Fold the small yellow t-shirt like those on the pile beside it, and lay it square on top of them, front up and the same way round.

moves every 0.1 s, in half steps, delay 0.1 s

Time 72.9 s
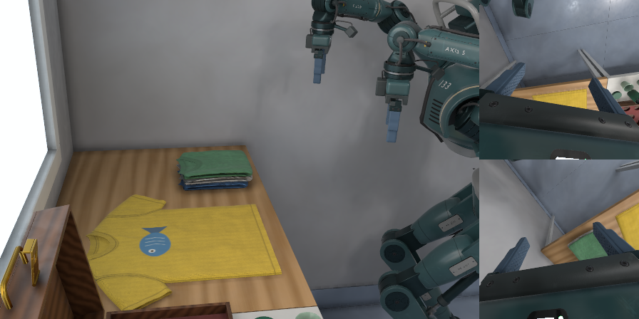C523 R559598639499600501477500403110e620559680 L589603540500600499478500403110e657561512

hold
B501501500
B502503499
B505507499
B508511498
B511515497
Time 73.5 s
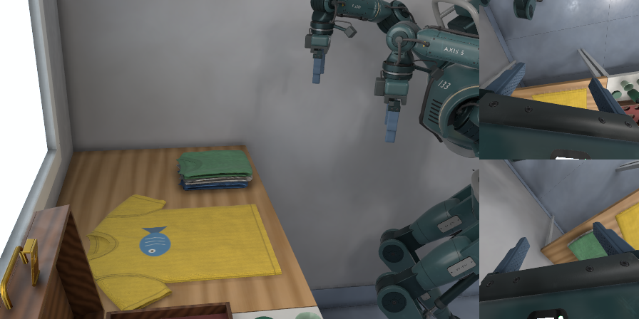C523 R558598638499600500477500403110e619559679 L587603539500600499478499403110e656561511

B513518496
B515521496
B517524496
B519527495
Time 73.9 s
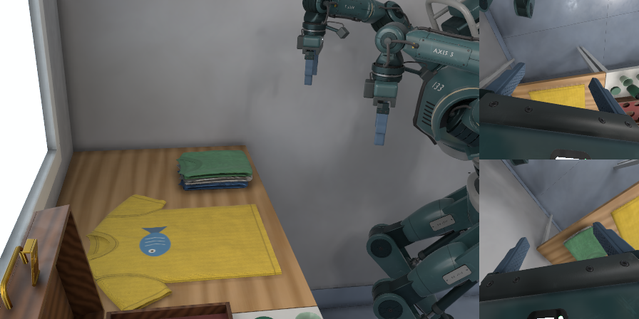C523 R551598634499600500476500403110e613559674 L580603534500600499477500403110e648561506

B521530494
B523532494
B525534493
B526536493
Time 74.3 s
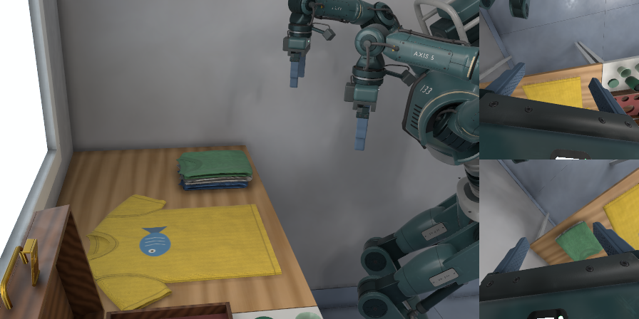C523 R540598626499600500474500403110e602559665 L567603526500600499475500403110e635561497

B527537493
B528539493
B529540492
B529540492
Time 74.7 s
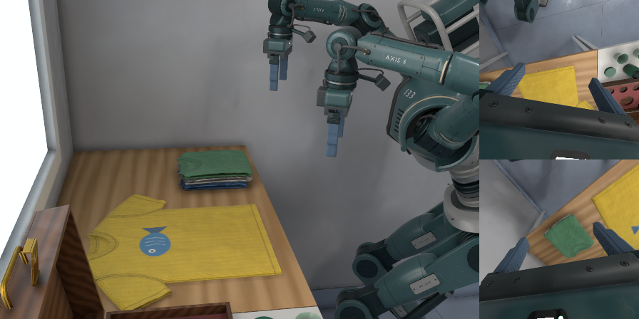C523 R526598616499600500472500404110e589559654 L550603516500600499473500404110e617561485

B529540492
B529540492
B528540492
B528539493
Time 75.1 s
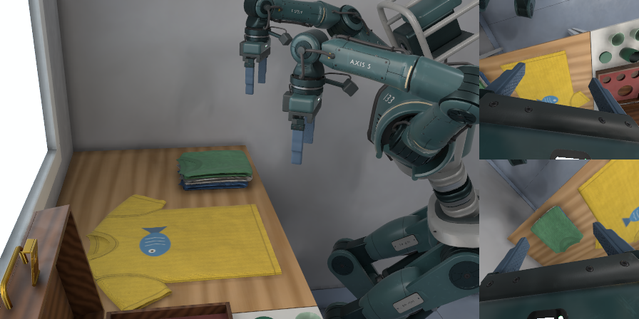C523 R510598606499600501470500405110e573559643 L532603505500600499471500404110e598561473

B527538493
B526536493
B525534493
B524532494
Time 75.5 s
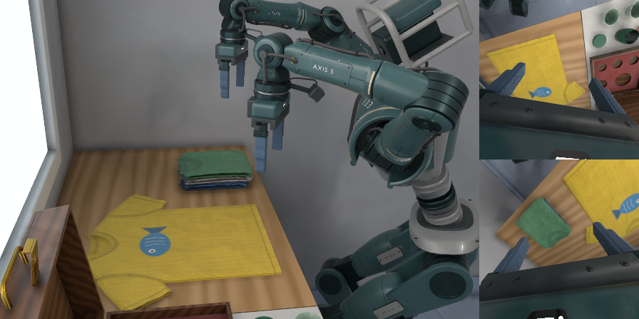C523 R492598596499600501468500405110e556559630 L512603494500600499469500405110e576561459

B522530494
B520528495
B518525495
B516522496
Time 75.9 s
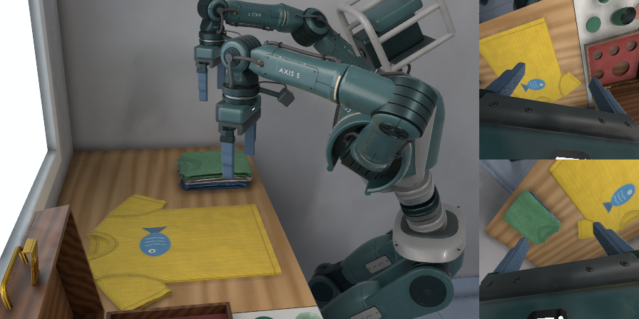C523 R482598590499600501466500406110e547559624 L500603488500600499467500406110e565561453

B513519496
B511515497
B508512498
B506508499
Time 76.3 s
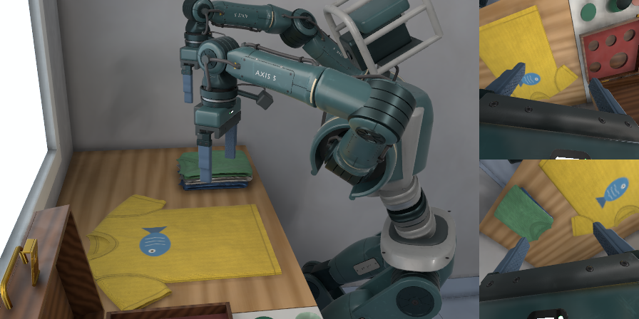C523 R474598585499600501465500406110e539559619 L491603483500600500466500406110e555561448

hold
B501501499
hold
hold
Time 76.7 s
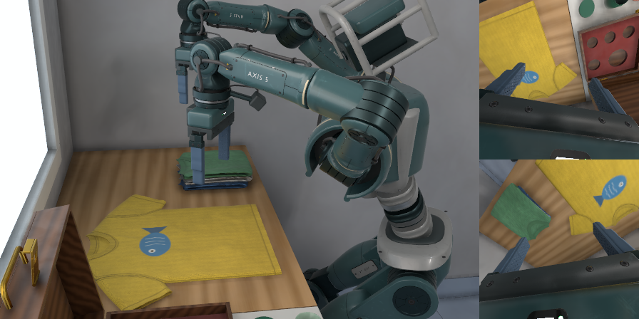C523 R471598584499600501465500406110e537559617 L488603482500600499466500406110e553562446

hold
hold
L499504497502500501500
L497512489504502500500
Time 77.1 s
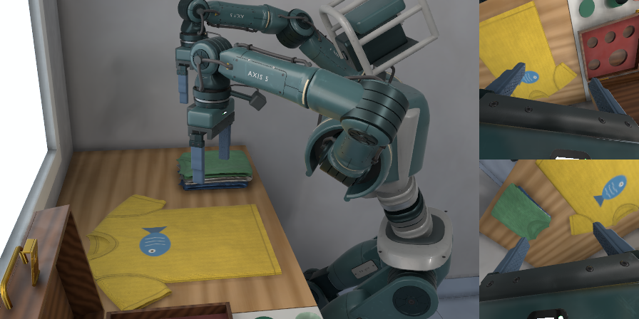C523 R472598584499600501465500406110e537559617 L488603482500600500466500406110e553562446

L493520483509504500500
L489530478512504500500e495542472
L486540476514506499500e491558466
L482552479516510500500e485568465
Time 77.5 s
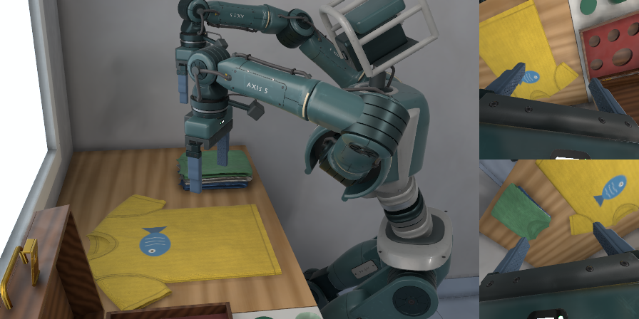C523 R472598584499600501465500406110e537559617 L487607479500600505464505407110e553567443

L478564486518516501500e480578466
L474572497519520499500e469586469
L469578510519524499500e458590477
L464582528516530500500e446590486
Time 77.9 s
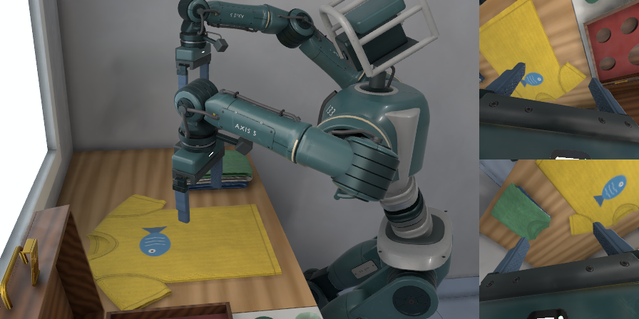C523 R472598584499600501465500406110e537559617 L483620476502598518455517413110e548583436

L462582545512536502500e436586497
L459578562510542503500e420580509
L458568577506548506500e415566522
L460558585501550507500e411552533
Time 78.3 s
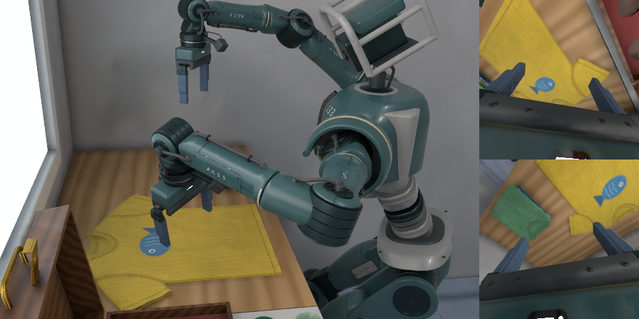C523 R472598584499600501465500406110e537559617 L475638484508596528434526429110e535601435

Re499498502 L463550592497550510500e411538542
L464538590493550512500e413520546
L466524586489550517500e418504551
L471518578485548515500e426494553
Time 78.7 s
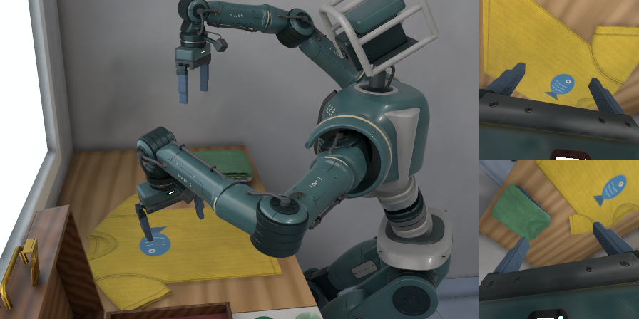C523 R471598584499600501465500406110e537559618 L467649502512597523412521457110e516610443

L476510569484542516500e435486551
Re500500500 L478504556484536516500e448478549
L481500547485532515500e457478545
L484498534487526511500e470476534
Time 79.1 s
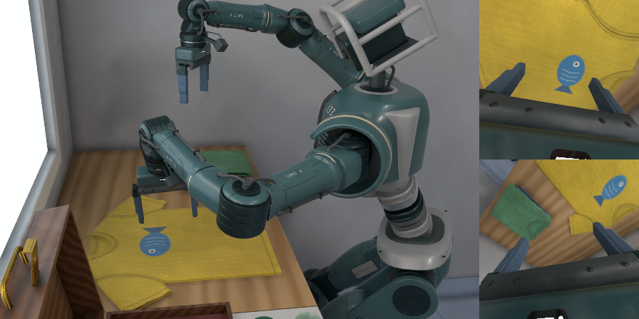C523 R471598584499600501465500406110e537559618 L461652517506599509401507486110e502607454

L488496523489518508500
L492496514493510505500
L496500507498504504500
L499502502499502502500
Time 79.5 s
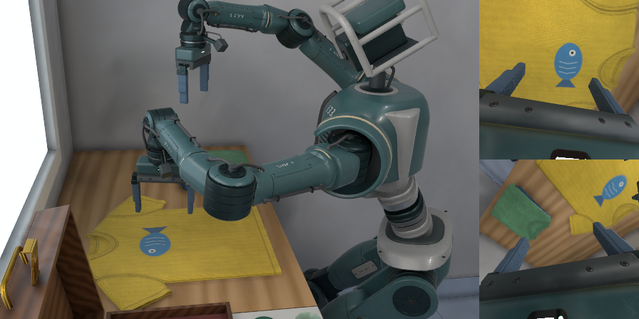C523 R472598584499600501465500406110e537559617 L458651523501600500400501500110e497603460

hold
hold
R503504499500500500495 L499500502500502500495
R515520494500496500500 L488502509500512500500
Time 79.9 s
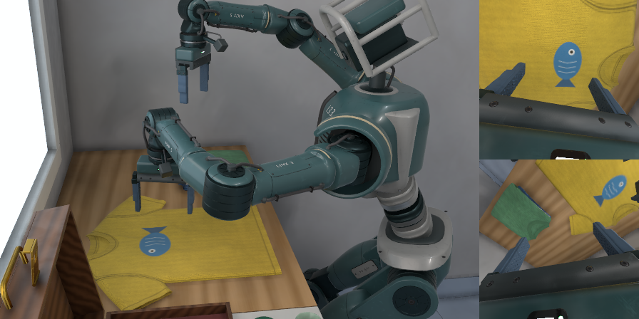C523 R471598584499600501465500406110e537559617 L458651523500600500400500501110e497604460

R526540489500490500495 L474506518499524502495
R531550485500488500500 L470510522498530504500
R533552486500488500496 L470510522496532503496
R534550484500488500500 L468510521496532503500
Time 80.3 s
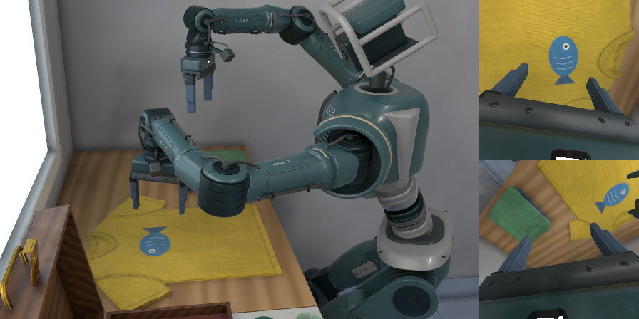C523 R476605582499600501470500405100e539557622 L454652526499600499401499515100e494604464

R533550486498488499495e509492516 L468508521496532503495
R534552484498488499500 L468510521498532504500
R533552486500488500496 L468510521498532504496e485492528
R533552486500488500500 L468510521498532504500e484496530
